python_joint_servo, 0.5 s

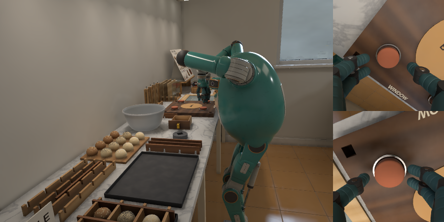R joints 58 117 -72 138 91 -59 -35, 251 -409 910, 0 -1 -100, 29 96 -1, 60, tips 0 -39 146, 12 38 147, -12 38 147. L joints 117 4 -84 90 -77 76 57, 259 -191 956, 0 0 -100, 63 -78 0, 59, tips 0 38 145, 12 -37 147, -12 -37 146. Torso joints 478. Base. Camera 46 1466 1327, 27 -93 -26, -96 -26 -6
right.servo_j([1.015, 2.041, -1.254, 2.408, 1.585, -1.033, -0.605])
right.gripper.move(0.060)
right.move_thumb(0.000, -0.039, 0.146)
right.move_index(0.012, 0.038, 0.147)
right.move_middle(-0.012, 0.038, 0.147)
left.servo_j([2.048, 0.069, -1.466, 1.565, -1.349, 1.320, 0.987])
left.gripper.move(0.059)
left.move_thumb(0.000, 0.038, 0.145)
left.move_index(0.012, -0.037, 0.147)
left.move_middle(-0.012, -0.037, 0.146)
torso.move(0.478)
base.move(0.000, 0.000, 0.000)

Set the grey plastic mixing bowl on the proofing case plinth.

right.servo_j([1.153, 1.822, -1.070, 2.391, 1.674, -1.309, -0.402])
right.gripper.move(0.052)
right.move_thumb(0.000, -0.035, 0.145)
right.move_index(0.012, 0.035, 0.146)
right.move_middle(-0.012, 0.034, 0.147)
left.servo_j([1.985, 0.377, -1.458, 1.742, -1.350, 1.363, 0.698])
left.gripper.move(0.047)
left.move_thumb(0.000, 0.033, 0.145)
left.move_index(0.012, -0.032, 0.147)
left.move_middle(-0.012, -0.033, 0.146)
